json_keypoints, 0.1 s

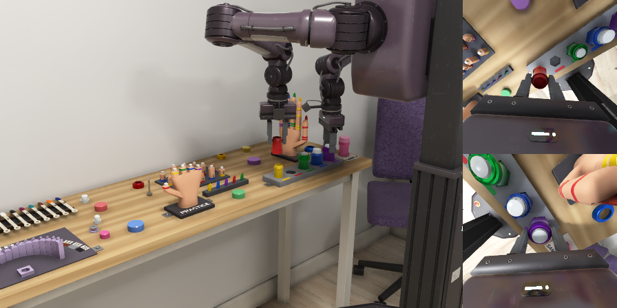R 365 -117 823, 0 0 -100, 85 -53 0, 47. L 389 121 892, 0 0 -100, -64 -77 0, 34. Base. Camera -686 1259 1364, 71 -63 -31, -66 -75 -1
{"right": {"points": [365.8, -116.4, 942.9, 337.0, -99.4, 822.9, 393.9, -134.6, 822.9]}, "left": {"points": [388.6, 121.2, 1012.0, 371.9, 100.2, 892.0, 406.5, 141.5, 892.0]}, "base": [0.0, 0.0, 0.000]}

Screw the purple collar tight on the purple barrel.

{"right": {"points": [366.6, -117.4, 942.5, 344.5, -95.4, 822.4, 388.4, -140.4, 822.5]}, "left": {"points": [388.8, 121.2, 1012.1, 373.3, 101.8, 892.0, 405.4, 139.9, 892.1]}, "base": [0.2, 0.2, 0.000]}
